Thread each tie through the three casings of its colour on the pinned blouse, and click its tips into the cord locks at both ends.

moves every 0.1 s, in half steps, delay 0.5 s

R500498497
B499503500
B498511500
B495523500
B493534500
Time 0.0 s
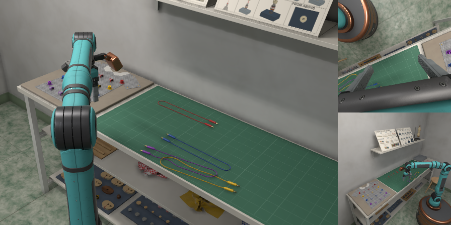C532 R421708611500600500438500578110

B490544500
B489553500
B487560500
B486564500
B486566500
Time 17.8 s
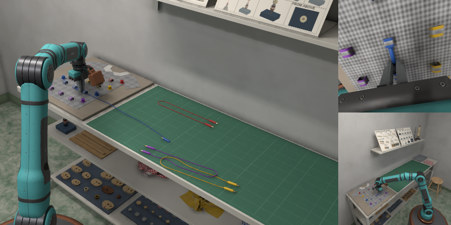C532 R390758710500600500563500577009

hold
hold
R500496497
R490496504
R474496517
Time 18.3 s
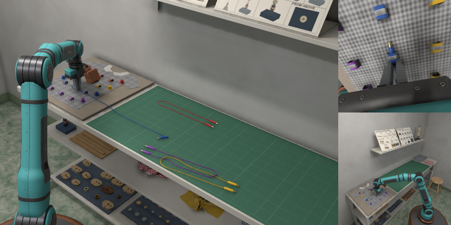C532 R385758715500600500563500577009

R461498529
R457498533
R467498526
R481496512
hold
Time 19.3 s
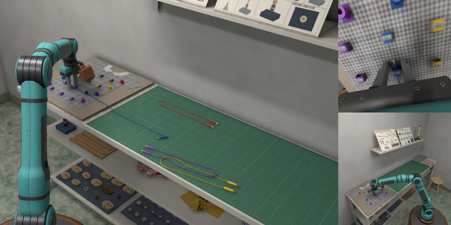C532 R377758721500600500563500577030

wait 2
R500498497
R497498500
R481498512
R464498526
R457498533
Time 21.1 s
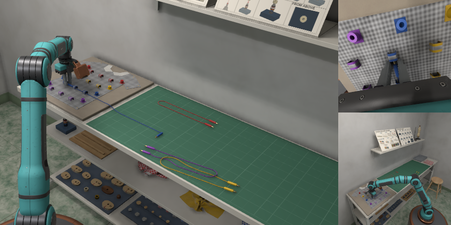C532 R369758728500600500563500577017

R524498479
hold
R501498496
hold
R500496497500500500483
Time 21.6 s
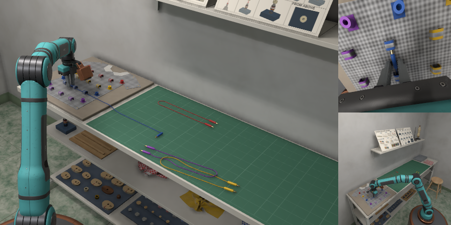C532 R375758723500600500563500577017

hold
hold
hold
R491496503
R480496514
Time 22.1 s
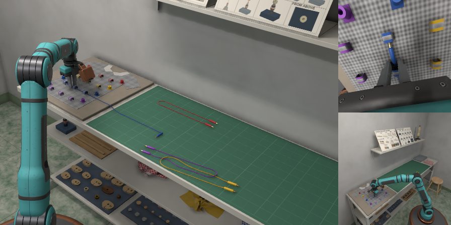C532 R377758721500600500563500577015

R468498522
R463498528
R466496525
R474496519
R486496511500500500500
hold
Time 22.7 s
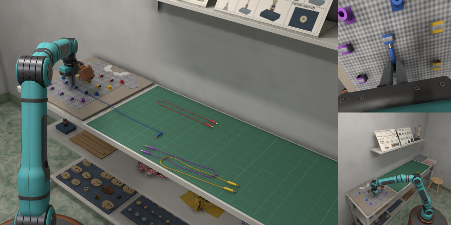C532 R376758722500600500563500577009

R497496497500500500521
hold
hold
hold
R491498506
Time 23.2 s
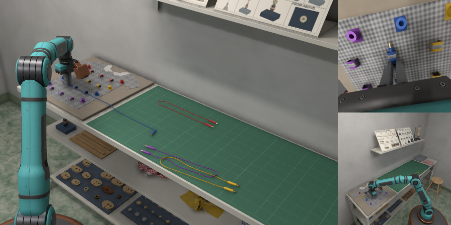C532 R369758728500600500563500577009

R474498519
R460498530
R457496533
R468496525
R481496512
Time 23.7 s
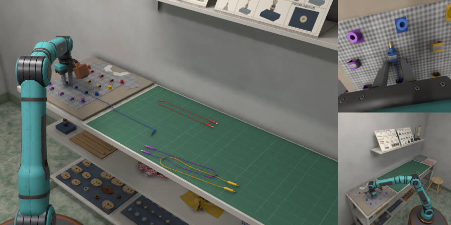C532 R369758728500600500563500577030

hold
hold
hold
R501496499500500500470
hold
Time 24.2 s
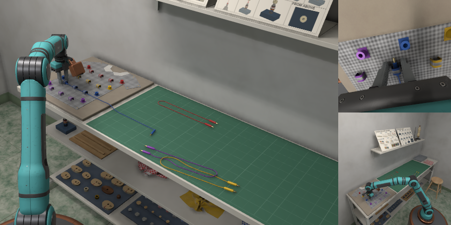C532 R362758734500600500563500577030

hold
hold
R496496499
R483496511
R467498523
R461498529
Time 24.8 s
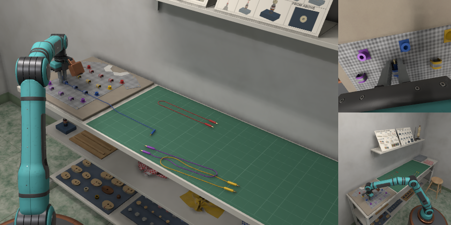C532 R361758734500600500563500577009

R466498528
R479496515
R490496507501500501510
R497496497501500501508
R500496497
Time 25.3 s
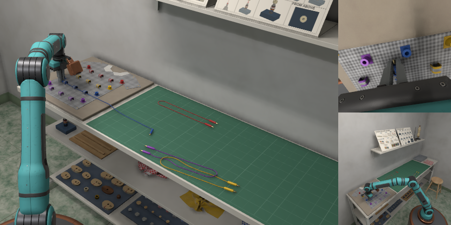C532 R358758737500600499563500577009

hold
R500496497503500500500
R506496492511500512500
R513492485521500524500
R522490482528500532500
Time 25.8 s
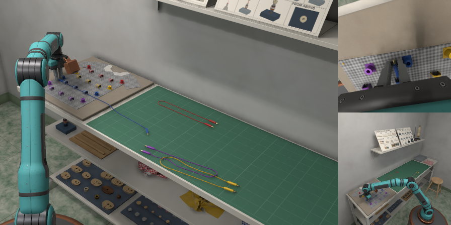C532 R354758740500600500564500577017

R522490482530500535500
R516492485530500535500
R513492488528500534500
R509496492519500523500
R504502496
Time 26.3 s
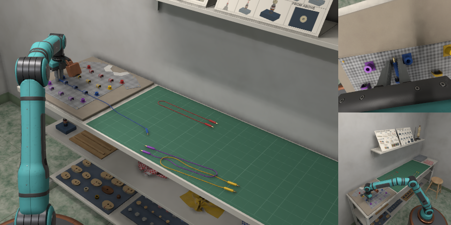C532 R355758739490599508563500577017

R499504499503500503500
hold
hold
hold
R500498497500500500483
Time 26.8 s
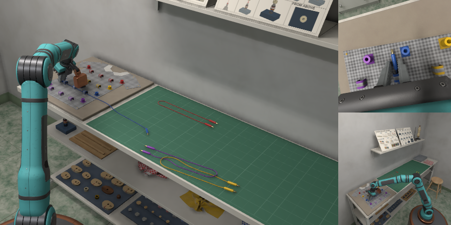C532 R359757736468591527563500577017

hold
hold
hold
hold
hold
R501482499492500489500
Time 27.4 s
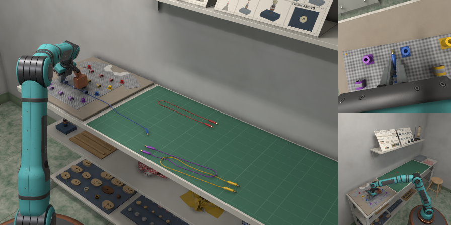C532 R358758736467590527563500577009

R504466501482500478500
R507450504471494464500
R508448506465488456500
R508456511463480447500
R508466514463474444500
R507474516463472441500
R504478516466470441500
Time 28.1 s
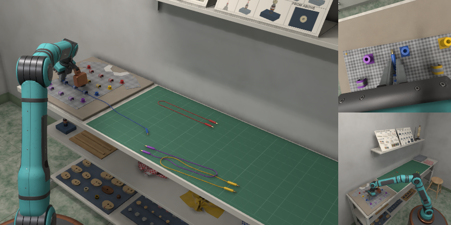C532 R359756737472593523563500577009

R503478514469470439500
R498480513473470437500
R496482513476470434500
R496484513479470435500
R494486511480468433500
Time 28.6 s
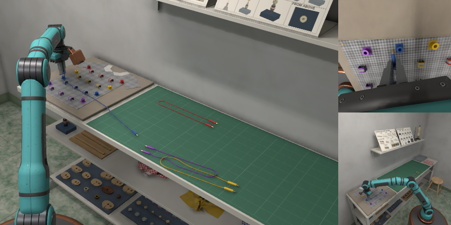C532 R361747739510599494551500586009

R493486510484470435500
R491488508488472436500
R491492506491476445500
R494504503495482463500
R497514500498490480500
